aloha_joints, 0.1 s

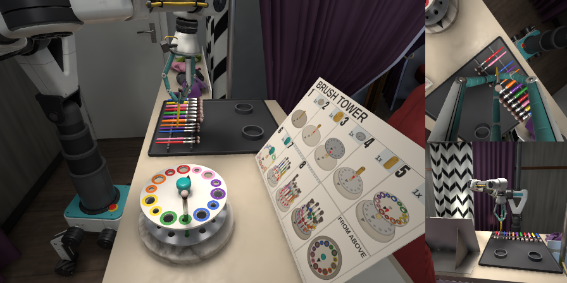R joints 110 37 -102 93 -71 93 116, 491 -108 163, -15 -2 -99, -47 88 6, 5, tips 0 -6 199, 12 6 199, -5 3 199. Torso joints 330. Base. Camera 636 -796 466, -5 83 -56, 100 6 0
[1.914, 0.643, -1.785, 1.618, -1.231, 1.630, 2.028, 0.03, 0.000, -0.006, 0.199, 0.012, 0.006, 0.199, -0.005, 0.003, 0.199, 0.330, 0.000, 0.000, 0.000]

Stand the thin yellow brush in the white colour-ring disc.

[1.957, 0.745, -1.775, 1.636, -1.225, 1.674, 2.017, 0.00, 0.000, -0.004, 0.198, 0.004, 0.002, 0.197, -0.002, 0.004, 0.198, 0.330, 0.000, 0.000, 0.000]
